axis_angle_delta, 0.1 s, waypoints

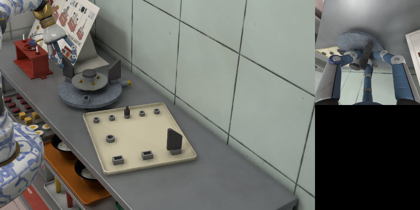R 544 312 109, 10 -49 -86, 98 22 -2, 34, tips 0 -26 146, 21 13 146, -21 13 146. Base. Camera -466 -1195 1040, 60 60 -53, 72 -69 4

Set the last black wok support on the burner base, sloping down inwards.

position: -0.7 0.9 5.0; rotation: 0.79 0.11 0.61 0.6; gripper: 3.5; thumb: 0.0 0.0 0.0; index: 0.0 0.0 0.0; middle: 0.0 0.1 -0.1
base: 0.0 0.0 0.0
